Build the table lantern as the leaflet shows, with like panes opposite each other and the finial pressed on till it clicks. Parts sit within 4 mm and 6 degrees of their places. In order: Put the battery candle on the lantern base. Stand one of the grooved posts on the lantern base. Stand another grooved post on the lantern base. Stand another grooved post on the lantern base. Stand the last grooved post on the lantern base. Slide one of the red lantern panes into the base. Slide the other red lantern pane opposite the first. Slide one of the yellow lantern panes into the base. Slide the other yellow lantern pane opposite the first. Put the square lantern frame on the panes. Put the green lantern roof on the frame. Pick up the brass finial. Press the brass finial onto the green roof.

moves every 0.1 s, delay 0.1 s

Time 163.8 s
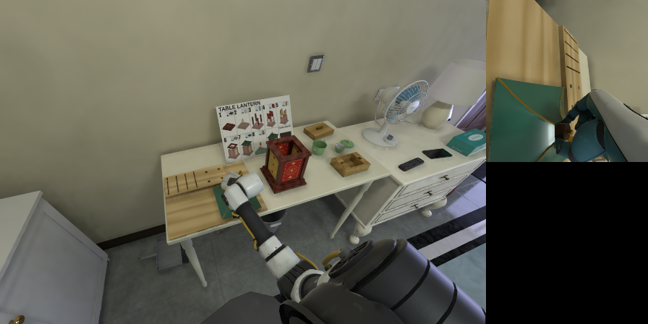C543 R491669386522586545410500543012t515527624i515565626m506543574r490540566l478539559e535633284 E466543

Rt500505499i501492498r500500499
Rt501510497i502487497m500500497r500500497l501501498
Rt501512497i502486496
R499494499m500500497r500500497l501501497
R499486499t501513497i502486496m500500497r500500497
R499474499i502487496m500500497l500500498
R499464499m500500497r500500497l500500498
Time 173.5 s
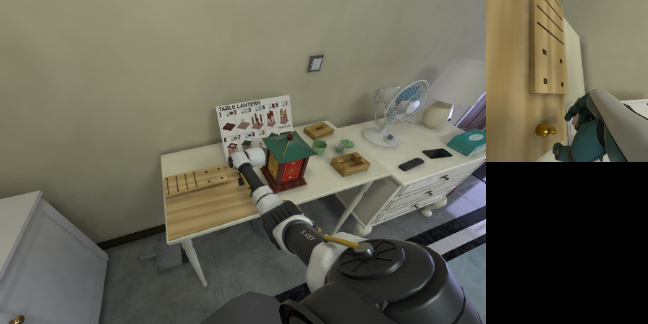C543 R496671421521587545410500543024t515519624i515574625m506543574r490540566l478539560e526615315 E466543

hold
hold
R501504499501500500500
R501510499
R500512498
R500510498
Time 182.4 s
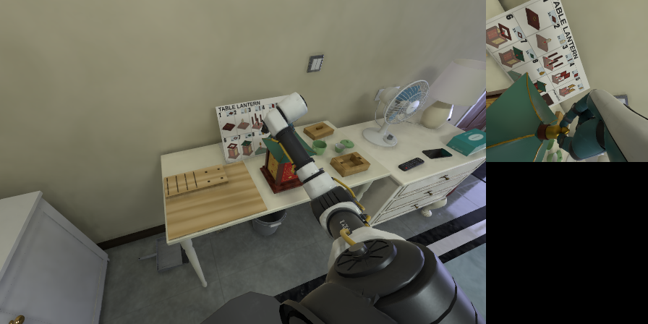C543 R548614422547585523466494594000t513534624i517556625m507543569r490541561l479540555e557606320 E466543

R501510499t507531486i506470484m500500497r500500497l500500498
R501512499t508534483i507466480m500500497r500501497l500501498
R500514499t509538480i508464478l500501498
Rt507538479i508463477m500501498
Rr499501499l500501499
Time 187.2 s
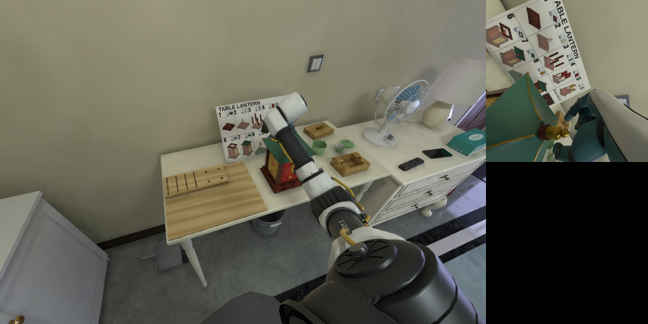C543 R548614422548585522466495594024t515520624i515574625m506543574r490540566l478539560e556606320 E466543

R502462495
R505459490
R509462484
R512470481
R512480482
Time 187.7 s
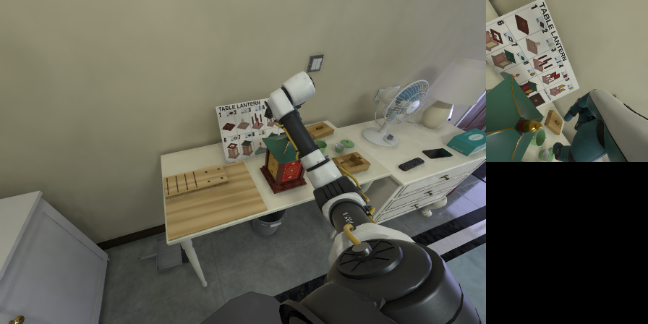C543 R550597419548585523466494594024t515520624i515574625m506543574r490540566l478539560e560599323 E466543

R508488486
R503494493
hold
hold
hold
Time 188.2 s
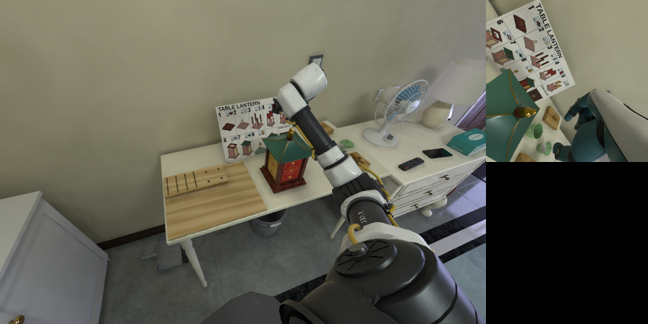C543 R554592414548585523466494594024t515520624i515574625m506543574r490540566l478539560e568596322 E466543

hold
hold
hold
hold
hold
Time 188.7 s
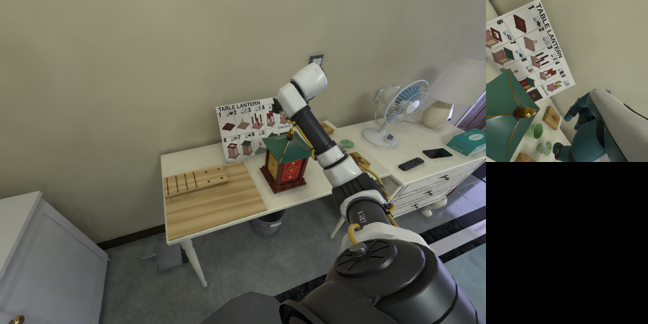C543 R554592414548585522466495594024t515520624i515574625m506543574r490540566l478539560e569596322 E466543

hold
hold
hold
hold
hold
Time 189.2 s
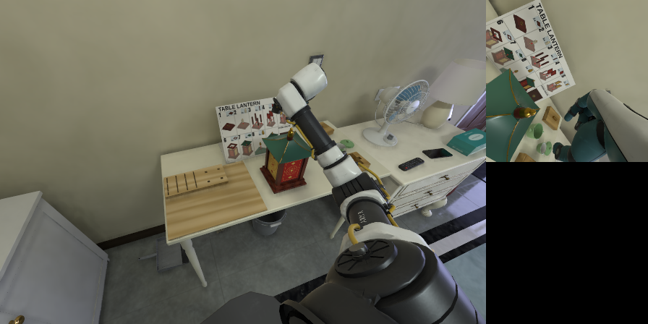C543 R554592414548585522466495594024t515520624i515574625m506543574r490540566l478539560e569596322 E466543

done
